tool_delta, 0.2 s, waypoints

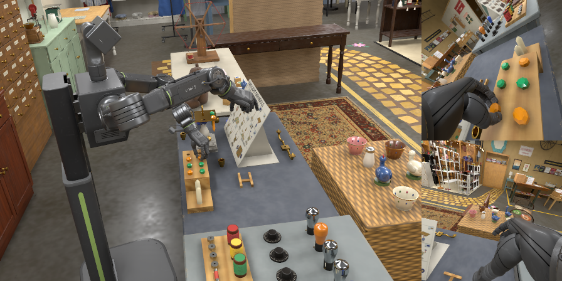R 80 563 1313, 5 87 48, 99 0 -11, 53, tips 12 -5 104, 12 84 105, 5 37 62, -8 34 55, -18 33 50. L -104 864 1520, 0 100 0, -77 0 64, 16, tips 13 -25 104, 20 -52 105, 5 -54 105, -8 -34 54, -18 -33 49. Base. Camera 961, -3 46 89, 100 7 0

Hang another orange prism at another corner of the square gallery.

R500500500500500500501t500500500i499499500m500500499l500500499 L500500489500500500485t500491497i499504498m500506498r500500498l501499498 B500500500
